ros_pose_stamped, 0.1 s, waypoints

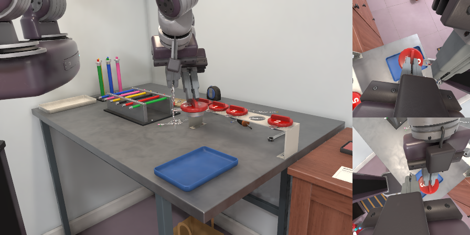R 376 -56 248, 2 57 -82, 100 -4 0, 3. L 425 -57 204, -3 -58 -81, -100 3 1, 7. Base. Camera 248 -763 393, 17 93 -32, 98 -20 -6
right_pose: {position: {x: 0.3762, y: -0.0556, z: 0.2481}, orientation: {x: -0.687, y: -0.661, z: -0.217, w: 0.210}}
right_gripper: {position: 0.0034}
left_pose: {position: {x: 0.4253, y: -0.0569, z: 0.2038}, orientation: {x: 0.663, y: -0.684, z: 0.209, w: 0.222}}
left_gripper: {position: 0.0071}
base: {forward: 0.0000, left: 0.0000, turn_left: 0.000}

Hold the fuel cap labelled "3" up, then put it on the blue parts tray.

right_pose: {position: {x: 0.3758, y: -0.0595, z: 0.2436}, orientation: {x: -0.691, y: -0.657, z: -0.215, w: 0.209}}
right_gripper: {position: 0.0000}
left_pose: {position: {x: 0.4253, y: -0.0569, z: 0.2041}, orientation: {x: 0.668, y: -0.679, z: 0.211, w: 0.219}}
left_gripper: {position: 0.0000}
base: {forward: 0.0006, left: 0.0002, turn_left: 0.000}
